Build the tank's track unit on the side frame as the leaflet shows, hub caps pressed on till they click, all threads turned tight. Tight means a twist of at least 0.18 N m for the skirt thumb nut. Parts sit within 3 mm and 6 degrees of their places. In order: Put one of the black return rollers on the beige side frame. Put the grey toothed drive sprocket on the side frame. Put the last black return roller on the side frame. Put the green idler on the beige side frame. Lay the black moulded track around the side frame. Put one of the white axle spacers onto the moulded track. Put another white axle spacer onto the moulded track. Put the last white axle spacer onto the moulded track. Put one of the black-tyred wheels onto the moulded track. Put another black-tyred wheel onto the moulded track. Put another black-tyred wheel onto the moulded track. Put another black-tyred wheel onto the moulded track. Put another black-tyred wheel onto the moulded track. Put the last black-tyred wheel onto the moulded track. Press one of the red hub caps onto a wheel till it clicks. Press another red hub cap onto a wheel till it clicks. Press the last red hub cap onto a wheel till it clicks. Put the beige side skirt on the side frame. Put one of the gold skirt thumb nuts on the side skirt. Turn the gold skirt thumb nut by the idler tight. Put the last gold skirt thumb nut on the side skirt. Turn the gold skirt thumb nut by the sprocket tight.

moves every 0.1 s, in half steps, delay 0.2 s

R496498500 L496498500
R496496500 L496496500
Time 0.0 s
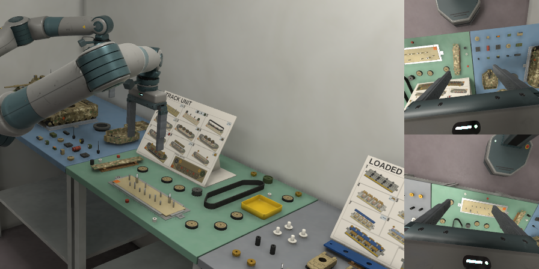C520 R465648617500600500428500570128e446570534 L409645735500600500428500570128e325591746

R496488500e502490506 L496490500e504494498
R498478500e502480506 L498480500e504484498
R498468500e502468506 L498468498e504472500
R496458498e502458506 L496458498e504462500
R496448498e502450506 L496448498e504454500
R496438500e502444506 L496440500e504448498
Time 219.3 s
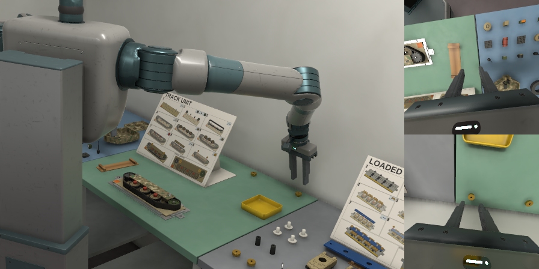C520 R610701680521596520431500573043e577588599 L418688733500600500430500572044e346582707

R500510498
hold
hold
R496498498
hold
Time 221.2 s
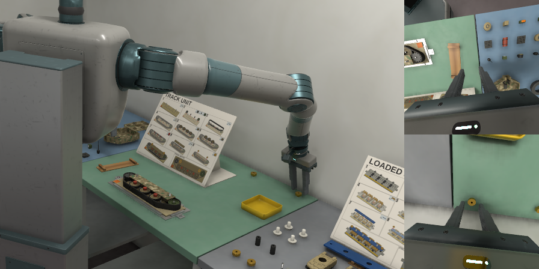C520 R610713681521596520432500573043e574595604 L419688733500600500430500572044e346582707

hold
R498498498500500500460
R498496498500500500460
R498496498500500500461
hold
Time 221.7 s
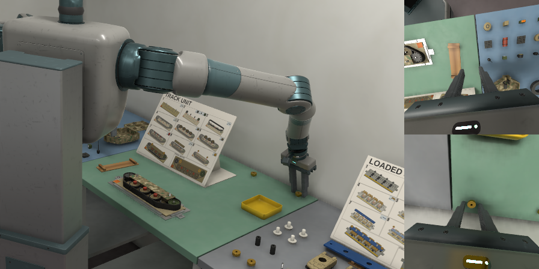C520 R610714681521596520432500573025e573596604 L418688733500600500430500572044e346582707

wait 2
R496466498
R496436498
R492412496
R482408491
R453428482e516450465
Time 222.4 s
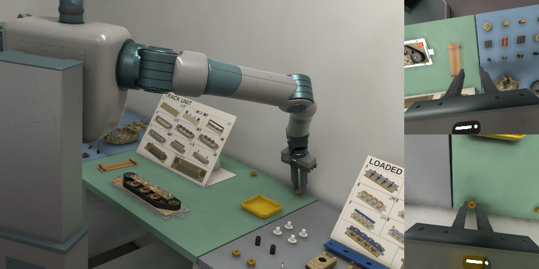C520 R610708681521596520432500573025e575591601 L419688733500600500430500572044e346582707

R423452474e514464459
R392474465e512484459
R374482462
R366488459
R362488459
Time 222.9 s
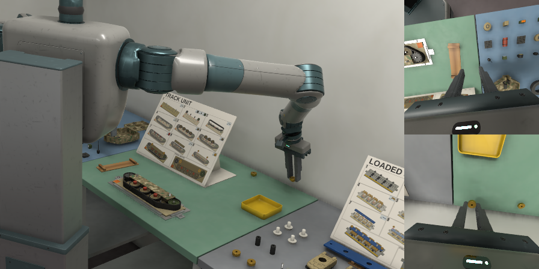C520 R597697677522596520432500573025e579584592 L418688733500600500430500572044e346582707

R360488461
R360488461
R360488461e498504510
R360488459e497506518
R360488459e495508526
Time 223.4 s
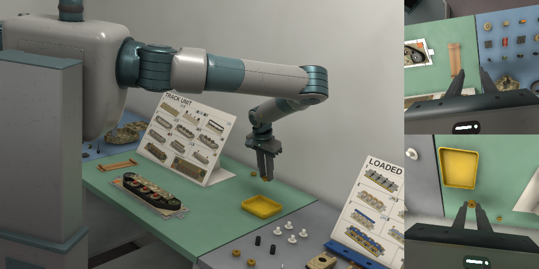C520 R569695669522596520432500573025e580584588 L418688733500600500430500572044e346582707

R362486459e490512539
R362488459e486516549
R360490461e483520561 L498498498
R360490461e478524571
R360488461e470530582
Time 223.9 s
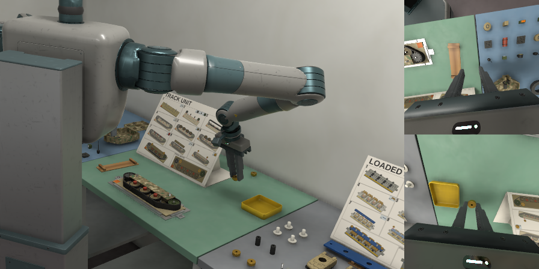C520 R541693660522596520432500573025e578587595 L418688733500600500430500572044e346582707

R362488459e462536588
R362490459e453544596
R362490459e439548607
R364490461
R374496462
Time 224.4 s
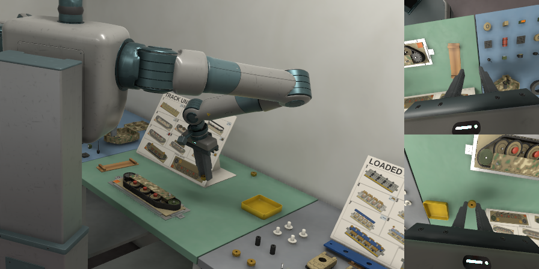C520 R512691652522596520432500573025e569595614 L418687733500600500430500572044e346582707

R390506467
R423524476
R453540484
R480544491
R494538496
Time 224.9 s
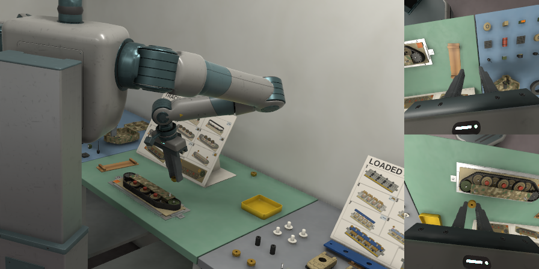C520 R489693645522596520432500573025e556607630 L418688734500600500430500572044e346582707

R498528498
R498516498
R498508498
hold
hold
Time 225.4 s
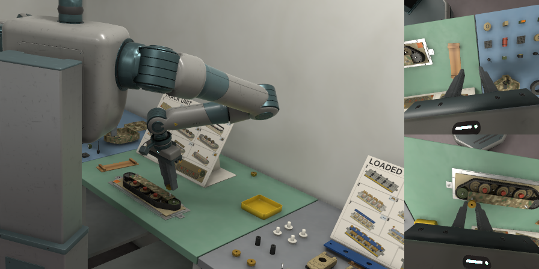C520 R488699645521596520432500573025e554611630 L418688733500600500430500572044e346582707

hold
hold
hold
R500500498
R502500498
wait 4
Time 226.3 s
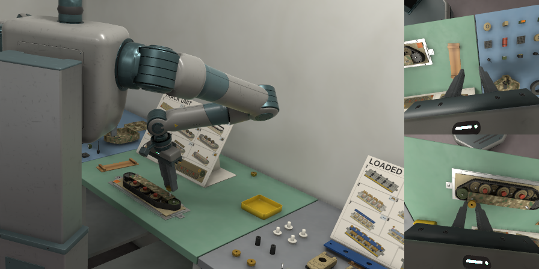C520 R488700645521596520432500573025e555611629 L418688733500600500430500572044e346582707

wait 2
R500502498
R500506498
R500510498
R500510500
R500512500
R500512498
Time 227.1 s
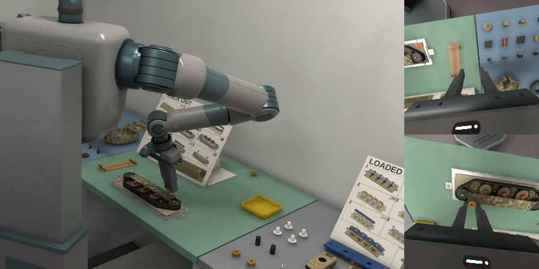C520 R488702645521596520432500573025e554612629 L418688733500600500430500572044e346582707

R500512498
R500508498
R500506498
R498504498
hold
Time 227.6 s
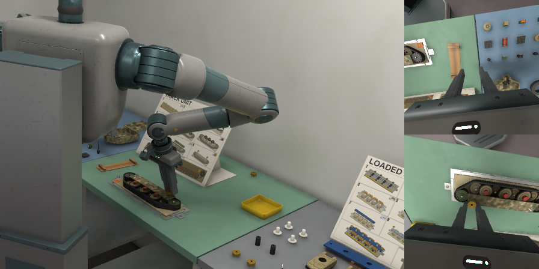C520 R488704645521596520432500573025e554613628 L418688733500600500430500572044e346582707

hold
R498500498500500500510
R498500498500500500509
hold
hold
R500500496498500502500
